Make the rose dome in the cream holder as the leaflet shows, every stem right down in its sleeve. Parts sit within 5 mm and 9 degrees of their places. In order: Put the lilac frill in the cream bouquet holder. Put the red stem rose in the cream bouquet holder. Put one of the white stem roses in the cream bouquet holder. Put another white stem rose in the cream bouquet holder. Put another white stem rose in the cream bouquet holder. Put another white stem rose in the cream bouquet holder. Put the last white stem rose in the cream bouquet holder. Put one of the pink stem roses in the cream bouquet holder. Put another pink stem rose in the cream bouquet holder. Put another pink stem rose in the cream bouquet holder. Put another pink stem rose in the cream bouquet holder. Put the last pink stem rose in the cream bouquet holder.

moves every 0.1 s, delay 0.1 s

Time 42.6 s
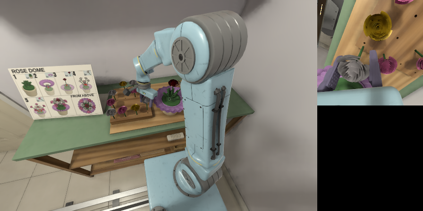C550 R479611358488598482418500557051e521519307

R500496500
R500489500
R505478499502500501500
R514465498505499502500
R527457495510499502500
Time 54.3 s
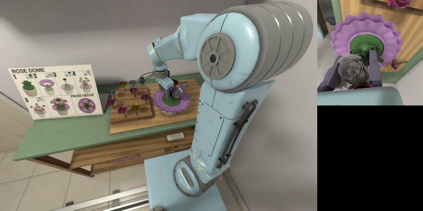C550 R505598367507600501445503584051e531515297

hold
R500500500500500500510
R500500500500500500509
hold
hold
R499496501
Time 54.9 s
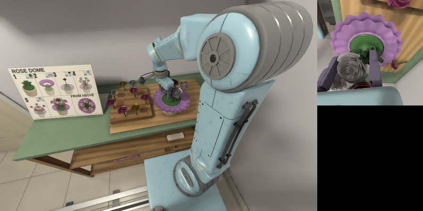C550 R505598367507600501446502584060e531515297

R498489502
R495477502
R491464502
R477465506500502502500
R458478512501506504500
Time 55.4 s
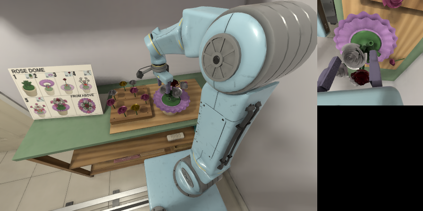C550 R503591368507600501446502584060e531514295

R445494517501510506500
R440503519501514509500
R441510519501517512500
R443514519501519514500
R444518518501520516500
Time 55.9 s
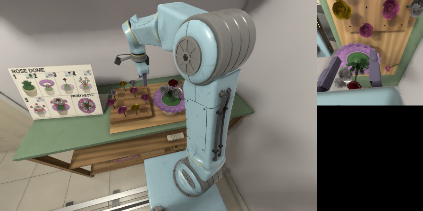C550 R475584376494600503464495593060e521519306

R444522518499521516500
R447527517498521516500
R450531517497520516500
R455535514497518515500
R463538512497515513500
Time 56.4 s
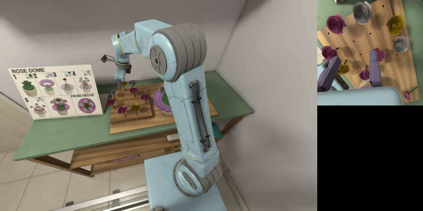C550 R446596385468594508503493600060e509526318

R473535508497512510500
R485526505498508507500
R493515502499504504500
R499506501
hold
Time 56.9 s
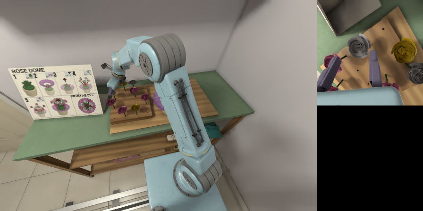C550 R433611388456589510522500598060e503533325

hold
hold
R495511503
R490521506499501500500
R486528506
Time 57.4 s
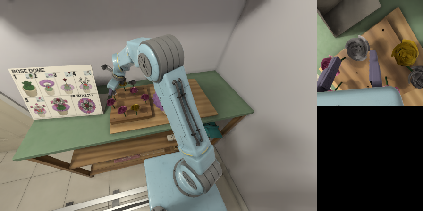C550 R432615389455589510523500597060e502533326

R486526503500500500500
R490519501
R495510500
R498503499
hold
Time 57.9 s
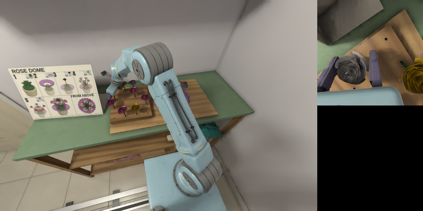C550 R427624391456589510523500597060e496540331

hold
R500500500500500500460
R500500500500500500460
R500500500500500500460
R501500500500500500460
R501500500500500500490
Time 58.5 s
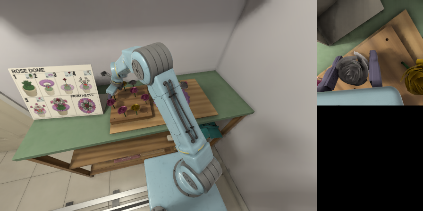C550 R426625390456589510523500597052e496540331

R501500501500500500490
R500499501500500500490
R500495501
R501490501
R501480500
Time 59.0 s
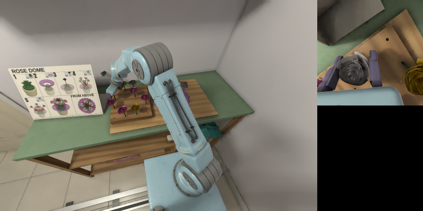C550 R427624390455589510523501597051e496540331

R500475500
R499474500
R499477500
R500485500
hold
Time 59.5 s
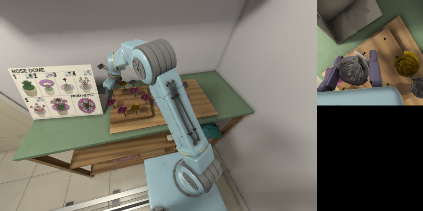C550 R426613390455589510523501597051e498536327

hold
hold
R500493500
R502484500
R515474501499502500500
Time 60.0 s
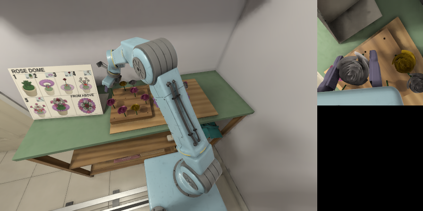C550 R427609390455589510523501597051e498536326

R530469503498504499500
R546468504496507499500
R556473504493510499500
R563477505491514499500
R565481505489517498500
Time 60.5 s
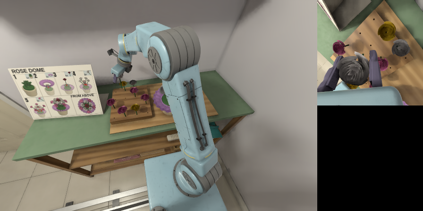C550 R448593392457590509535508593051e509528321

R566483503488519498500
R566485503489519498500
R568486502489519497500
R568488502489520497500
R567490501489520497500
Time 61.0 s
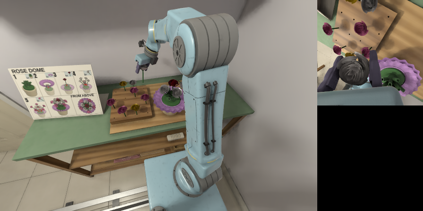C550 R484584394463593504565523572051e522521315

R568491501490520497500
R569493500491518497500
R566497498492514497500
R558504496494511498500
R546512493497507499500
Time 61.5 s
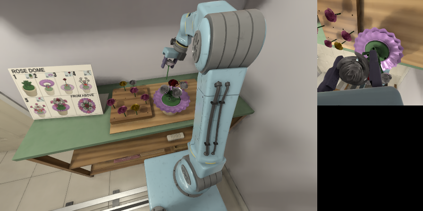C550 R520581394468595500585529544051e531519313

R526515492498504499500
R507514493
R499510496500500499500
hold
R500500500
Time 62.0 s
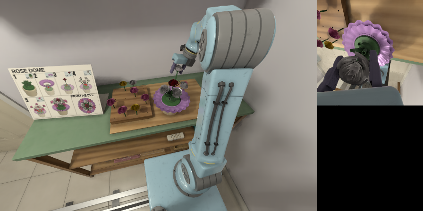C550 R530587391469595500588528539051e534519312

hold
R499501500
R498504497
R497508495
R498509495
R498509496
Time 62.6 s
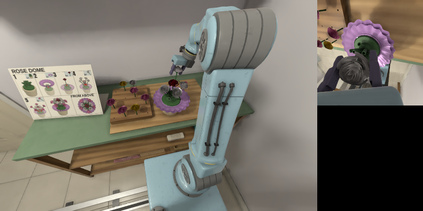C550 R529589390469595500588528539051e534519312

R498509495
R498510495
R498513494
R497515493
R497513493
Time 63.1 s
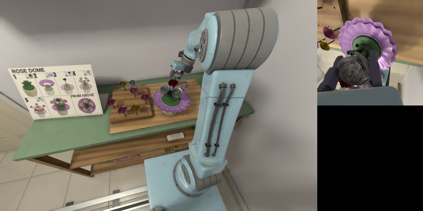C550 R528595387469595500588528539051e534518311

R498510495
R499505497
R500502499
hold
hold
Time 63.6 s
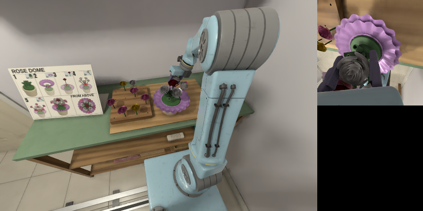C550 R527599385469595500588528539051e534518310

R500500500500500500510
R500500500500500500509
hold
hold
R502496500
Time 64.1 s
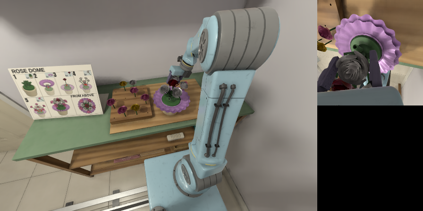C550 R527599385469595500588529539060e534518310

R505490501
R508478502
R510464502
R497462506501498500500
R473472515504495501500
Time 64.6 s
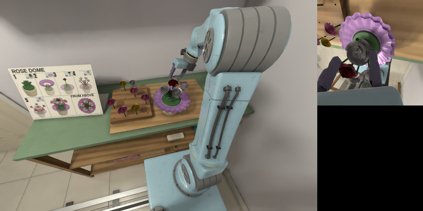C550 R530588386469595500588528539060e535517308

R452490522506492501500
R444504523508490501500
R443514523510488501500
R444519522511488501500
R444523522511488501500
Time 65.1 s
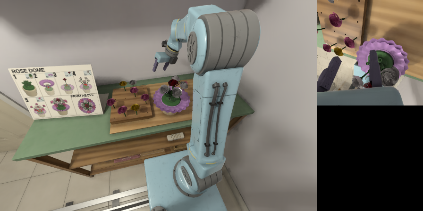C550 R504586397467594507579523557060e529519313

R444526521511488501500
R447528521512488501500
R448529520512488501500
R452531518511488500500
R458532517511489499500e483516521
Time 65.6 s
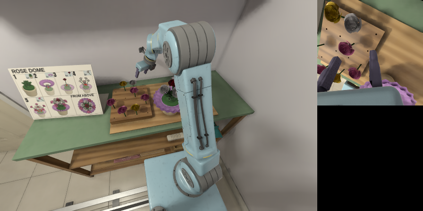C550 R476601408463591518564510577060e517526323

R468529513509491500500
R481522508506494500500
R491513504503497500500
hold
hold
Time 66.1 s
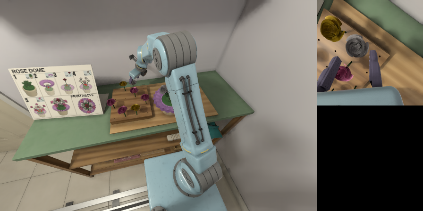C550 R463612413461589524554501584060e511533331

hold
hold
R494510503501500500500
R488521506
R485528508
R487526507
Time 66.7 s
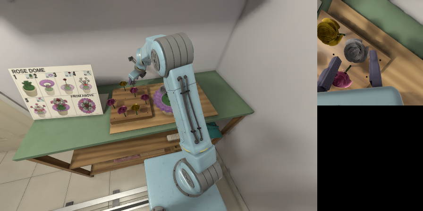C550 R461616414461589525554500584060e509535333

R491518504
R495510501
R498503500
hold
hold
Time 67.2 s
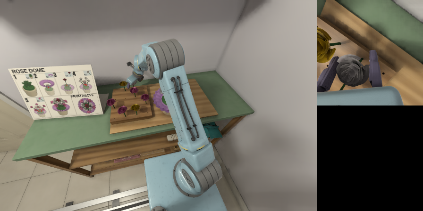C550 R457625416461589525554500584060e505540338

R500499500500500500460
R500500500500500500460
R500500500500500500460
R500500500500500500460
R500500500500500500490
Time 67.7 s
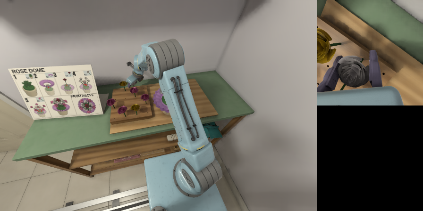C550 R456625416461589525554500584051e505540338

R500500500500500500490
R500499500501500500490
R500496500
R500490500
R501482500
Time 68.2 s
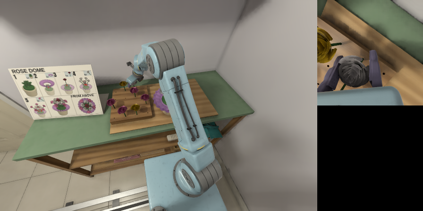C550 R456624416461589525554499584050e505540337

R501476500
R500473500
R500476500
R500486500
hold
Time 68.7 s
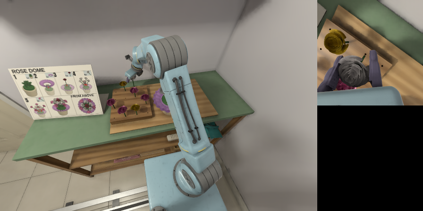C550 R457612416461589526554499584050e506536333

hold
hold
R500493500
R501483500499500500500
R509470495498500498500
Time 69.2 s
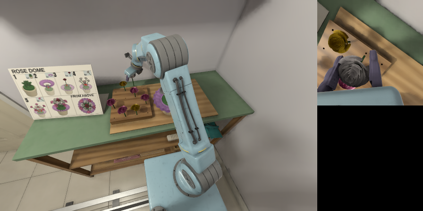C550 R457609416461589525554499584050e506536332

R519462490496501495500
R532458482494502492500
R544461477492503489500
R551465472492503488500
R554470470491504488500
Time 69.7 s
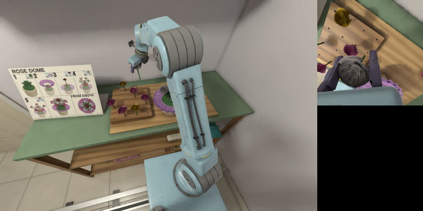C550 R470591409472594519556500583050e512528323

R557477468491504488500
R558484468492504488500
R553497469493503489500
R543509473494502491500
R527516483496502494500
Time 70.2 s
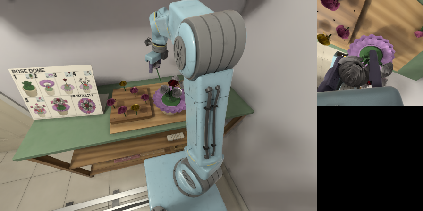C550 R502581391494600506561499579050e522519310

R514515491
R505510496
hold
hold
hold
R502505498
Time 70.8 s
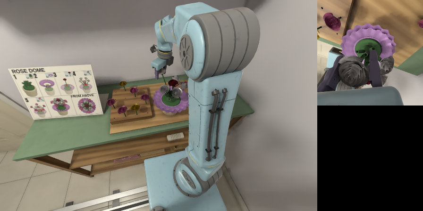C550 R507586387498600504562498578050e524518307

R504509497
R504510497
R503509497
R504509497
R505509497
